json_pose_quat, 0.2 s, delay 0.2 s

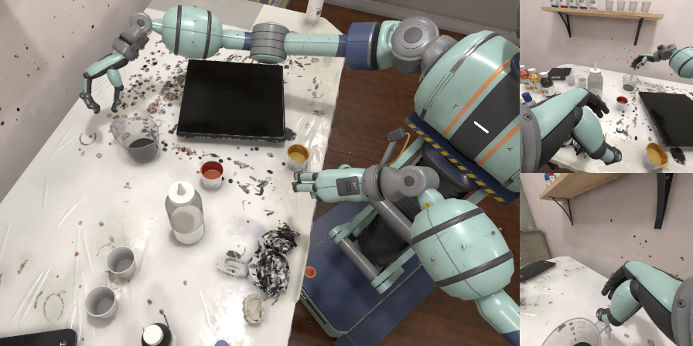R 657 -621 144, 33 51 -80, 91 -40 13, 26, tips 15 27 124, 21 67 125, 4 67 125, -12 68 122. L 383 -147 198, -25 -54 -80, -93 38 4, 70, tips 15 -4 124, 24 -89 126, 6 -89 125, -10 -40 66. Camera 776 78 849, -38 -39 -84, -79 60 8
{"right": {"position": [0.657, -0.621, 0.144], "rotation": [0.121, -0.782, -0.536, -0.295], "gripper": 0.026, "thumb": [0.015, 0.027, 0.124], "index": [0.021, 0.067, 0.125], "middle": [0.004, 0.067, 0.125], "ring": [-0.012, 0.068, 0.122]}, "left": {"position": [0.383, -0.147, 0.198], "rotation": [0.271, 0.535, -0.784, 0.160], "gripper": 0.070, "thumb": [0.015, -0.004, 0.124], "index": [0.024, -0.089, 0.126], "middle": [0.006, -0.089, 0.125], "ring": [-0.010, -0.040, 0.066]}}

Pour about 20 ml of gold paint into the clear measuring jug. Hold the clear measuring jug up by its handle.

{"right": {"position": [0.637, -0.637, 0.126], "rotation": [0.170, -0.785, -0.444, -0.397], "thumb": [0.015, 0.026, 0.124], "index": [0.021, 0.067, 0.126]}, "left": {"position": [0.352, -0.191, 0.121], "rotation": [0.375, 0.460, -0.777, 0.209], "thumb": [0.015, -0.005, 0.124], "ring": [-0.010, -0.040, 0.067]}}
